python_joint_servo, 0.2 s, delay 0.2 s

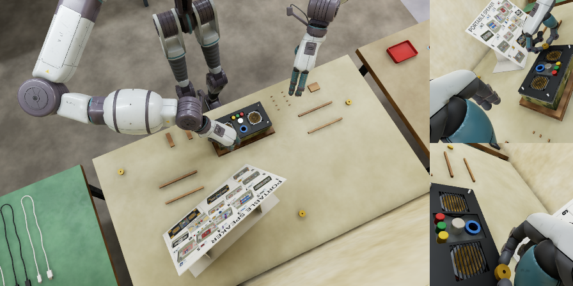R joints 57 53 -75 120 45 -54 26, 538 -97 75, 0 -3 -100, 72 70 -2, 7, tips 19 38 133, 30 76 136, 9 55 89. L joints 14 66 -18 138 56 -66 17, 446 243 192, 1 1 -100, -81 58 0, 119, tips 21 14 152, 29 -129 154, 6 -130 155. Torso joints 568. Base. Camera 861 -262 1185, -29 12 -95, 41 91 -1
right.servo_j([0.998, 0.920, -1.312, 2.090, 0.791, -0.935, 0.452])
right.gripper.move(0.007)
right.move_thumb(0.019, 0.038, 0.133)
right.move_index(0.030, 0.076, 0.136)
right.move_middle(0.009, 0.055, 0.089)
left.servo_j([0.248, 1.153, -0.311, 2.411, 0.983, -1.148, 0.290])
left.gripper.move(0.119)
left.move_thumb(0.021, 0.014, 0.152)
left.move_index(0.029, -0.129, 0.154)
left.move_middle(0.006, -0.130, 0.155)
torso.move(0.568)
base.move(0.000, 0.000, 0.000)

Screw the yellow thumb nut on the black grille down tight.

right.servo_j([0.998, 0.920, -1.312, 2.091, 0.789, -0.937, 0.454])
right.gripper.move(0.012)
right.move_thumb(0.025, 0.034, 0.132)
right.move_index(0.026, 0.081, 0.135)
left.move_thumb(0.021, 0.015, 0.152)
left.move_index(0.029, -0.130, 0.154)
left.move_middle(0.006, -0.131, 0.154)
